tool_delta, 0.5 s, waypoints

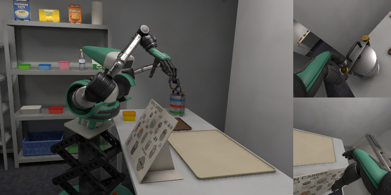R 80 142 1131, 0 100 0, 92 0 -39, 96, tips 15 -12 123, 21 106 124, 4 106 125, -13 107 122, -28 104 102. L 242 347 2044, -1 100 0, -100 -1 4, 25, tips 18 -27 125, 24 -67 125, 6 -68 126, -10 -40 64, -21 -39 58. Base. Camera 1312, 1 21 98, 100 -3 0

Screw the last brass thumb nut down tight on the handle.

R500500501500500500500 L501500500500501380494t498496500i500504500m500505500r500500502l500500502 B500500500
